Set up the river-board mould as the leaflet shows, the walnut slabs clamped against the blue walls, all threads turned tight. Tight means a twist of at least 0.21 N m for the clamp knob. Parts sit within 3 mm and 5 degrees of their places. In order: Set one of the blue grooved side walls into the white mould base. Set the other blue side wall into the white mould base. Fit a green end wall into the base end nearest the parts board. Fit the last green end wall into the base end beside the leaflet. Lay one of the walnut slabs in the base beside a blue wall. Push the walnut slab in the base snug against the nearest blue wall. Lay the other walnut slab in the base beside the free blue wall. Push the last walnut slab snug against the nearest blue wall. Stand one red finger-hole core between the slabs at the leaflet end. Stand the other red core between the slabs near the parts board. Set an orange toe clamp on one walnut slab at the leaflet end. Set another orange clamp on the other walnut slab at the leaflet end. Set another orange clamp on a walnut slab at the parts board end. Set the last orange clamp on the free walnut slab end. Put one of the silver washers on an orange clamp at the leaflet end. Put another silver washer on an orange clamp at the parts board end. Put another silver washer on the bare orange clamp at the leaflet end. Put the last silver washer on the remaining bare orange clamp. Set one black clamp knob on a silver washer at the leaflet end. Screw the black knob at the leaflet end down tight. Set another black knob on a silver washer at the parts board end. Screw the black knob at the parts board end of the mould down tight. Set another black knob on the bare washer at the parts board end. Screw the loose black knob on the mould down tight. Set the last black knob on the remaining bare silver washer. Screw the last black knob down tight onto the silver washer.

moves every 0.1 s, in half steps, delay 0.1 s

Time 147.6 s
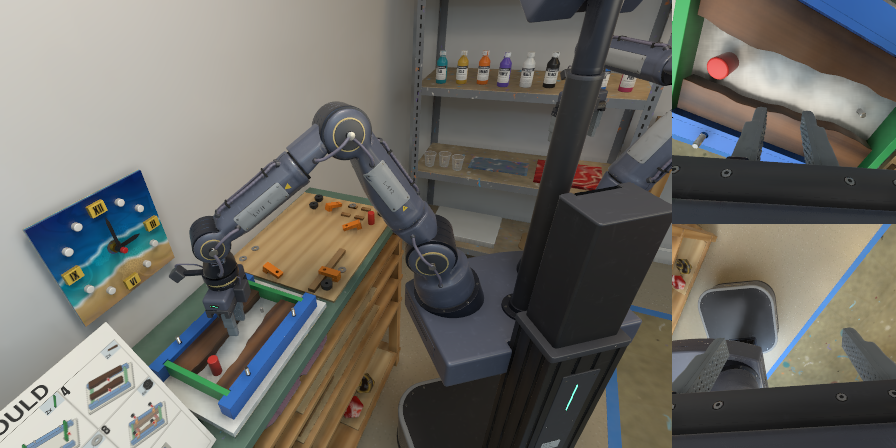C534 R658618512500600500598500520110e678561436 L437662396500600499514501599032e500565421

L564496590501532498500
L563498592501532498500
L562498589500530500500
L565498593502530501500
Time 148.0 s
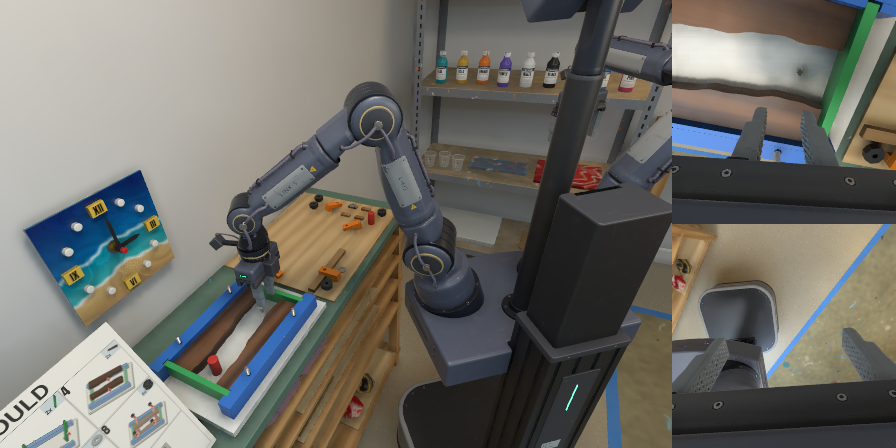C534 R658618512500600500598500520110e678561436 L450662415500600499536501593032e514558419

L563496592503530499500
L563496592501530498500
L563498592501530498500
L564498590501530498500
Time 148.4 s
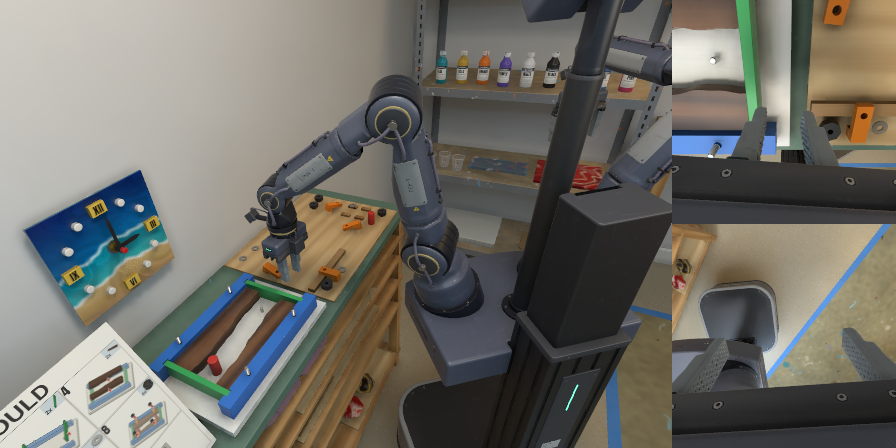C534 R658618512500600500598500520110e678561436 L463661435500600499556501583032e522556414

L565498593501532498500
L562498589500530500500
L562498589500530500500
L564498590501530498500
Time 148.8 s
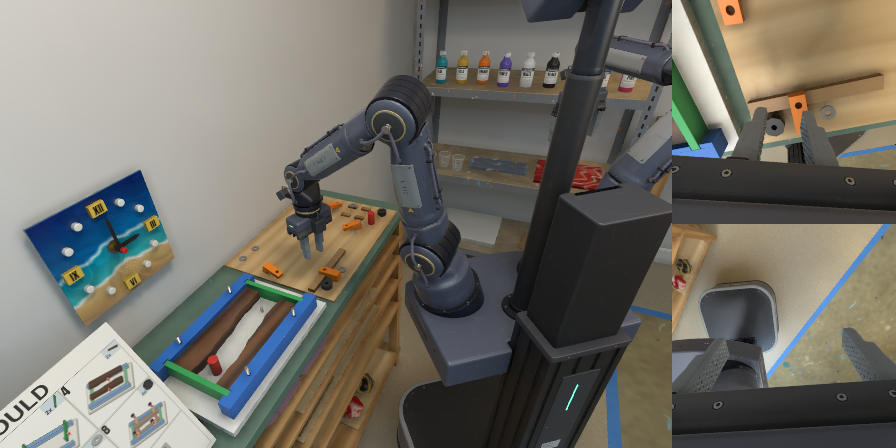C534 R658618512500600500598500520110e678561436 L476661454500600499573501569032e523556412

L561498591503530499500
L561496591503530499500
L562496589501532498500
L564498590501532498500
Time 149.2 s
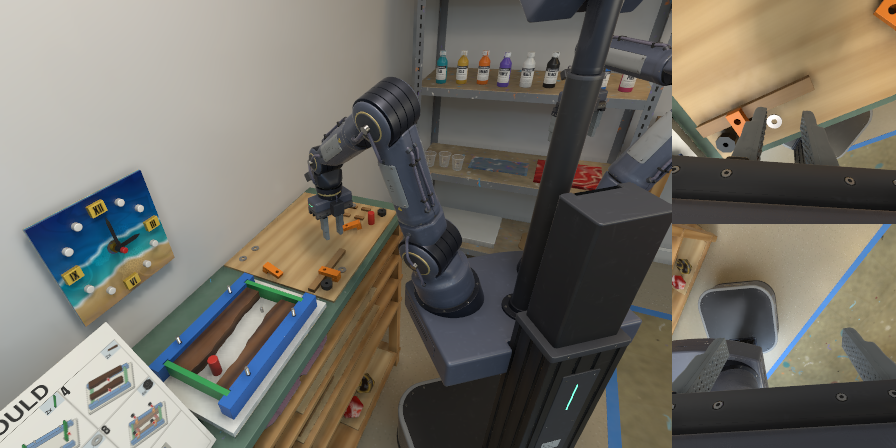C534 R658618512500600500598500520110e678561436 L489661473500600500586501551032e517557416

L565498593500532500500
L563498592502530501500
L564498590503530499500
L562498589501530498500e466524572
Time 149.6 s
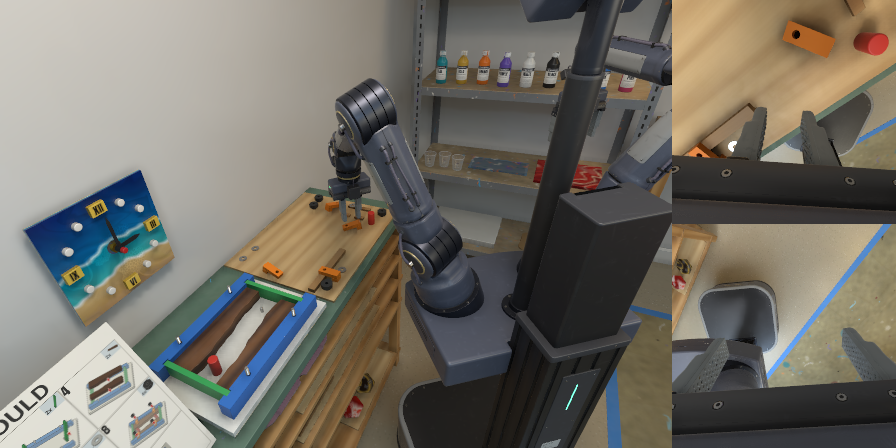C534 R658618512500600500598500520110e678561436 L502660493500600499595501530032e509560427

L559502586501530498500
L548516571502524501500
L540528555502520501500
L523530531
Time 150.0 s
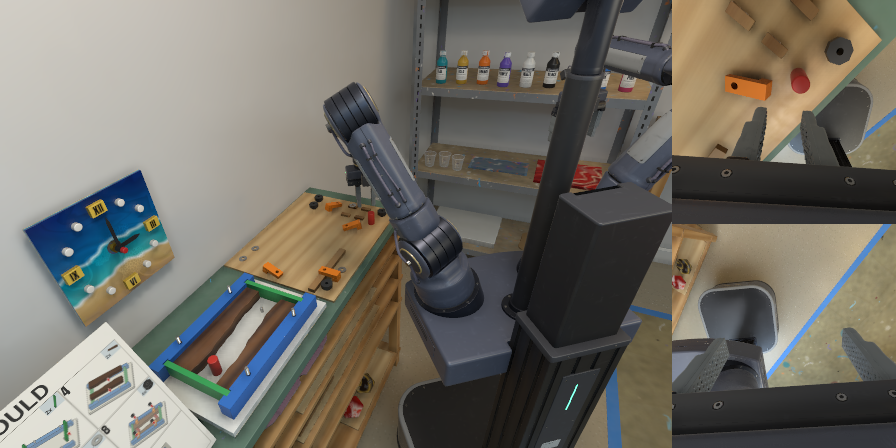C534 R658618512500600500598500520110e678561436 L513661510500600499600500510032e503565443

L510524511501504498500
L500512500
hold
hold
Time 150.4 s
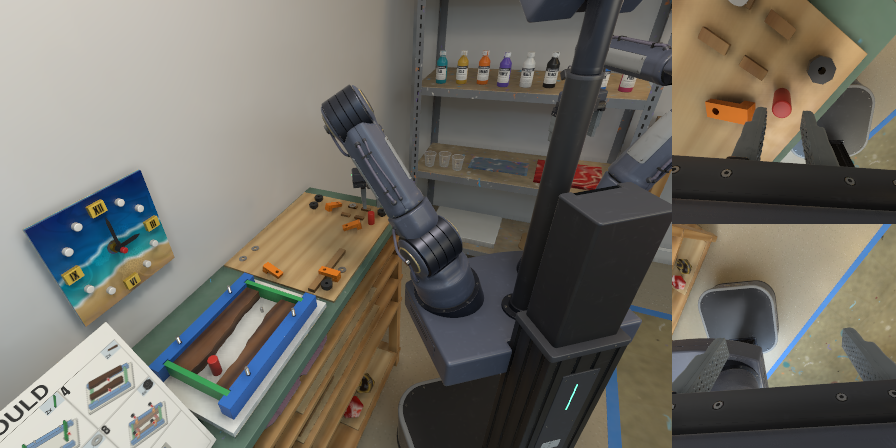C534 R658618512500600500598500520110e678561436 L517667515500600500600500505032e502568449

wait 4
L500498496
hold
hold
hold
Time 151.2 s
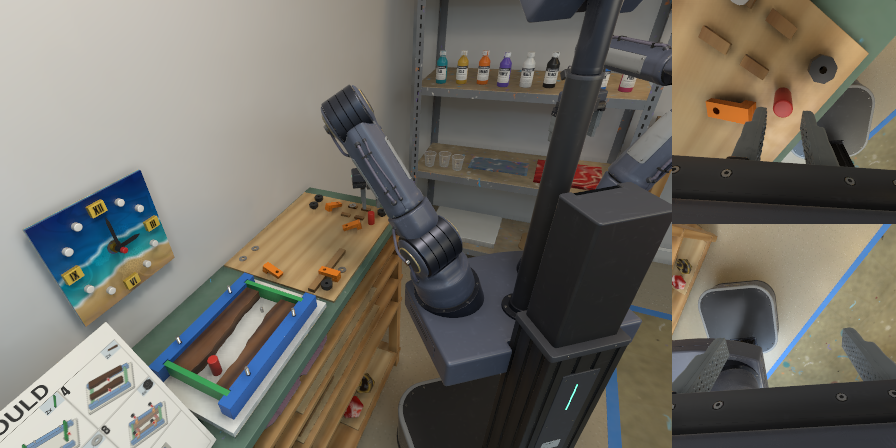C534 R658618512500600500598500520110e678561436 L516667514500600500600500505032e502568449

L500512500
L498526499
L499536497
L499536497
L499528497
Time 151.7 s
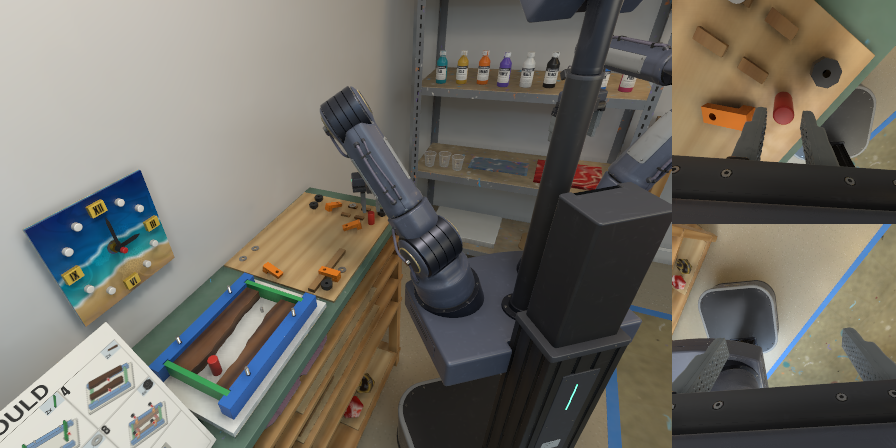C534 R658618512500600500598500520110e678561436 L516671515500600500600500505032e501569451

L501516498
L501506498
hold
hold
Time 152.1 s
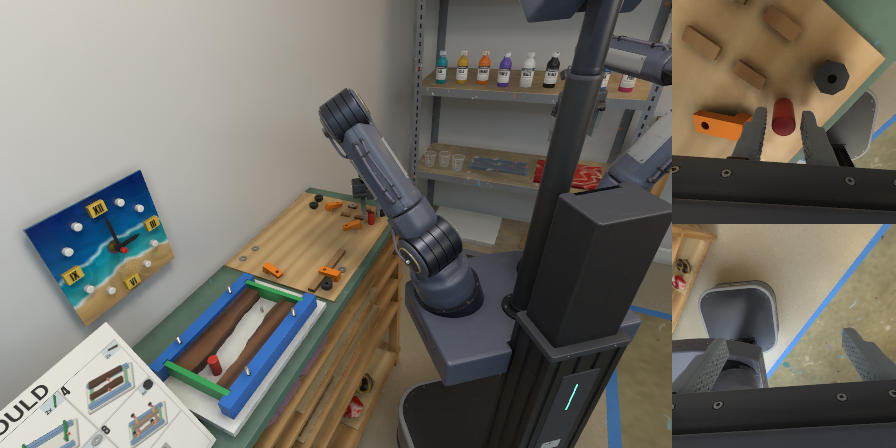C534 R658618512500600500598500520110e678561436 L516675515500600500600500505032e500571453

hold
L501498498500502500468
hold
hold
hold
